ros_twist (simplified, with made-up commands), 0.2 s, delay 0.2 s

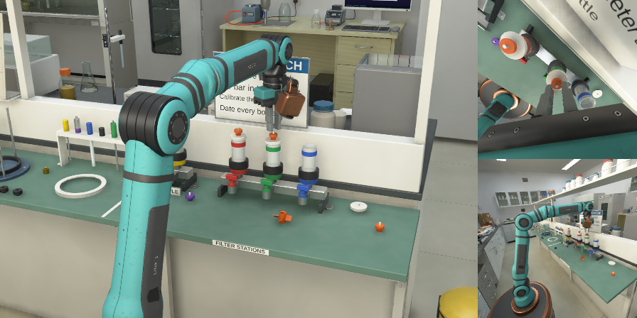R 752 -127 238, 0 0 -100, 79 -61 0, 17. Camera -781 -561 796, 87 31 -38, 33 -94 -1

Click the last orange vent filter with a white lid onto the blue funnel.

twist: {linear: {x: -0.066, y: -0.217, z: -0.038}, angular: {x: 0.00, y: 0.00, z: -0.13}}
gripper: {position: 0.017}
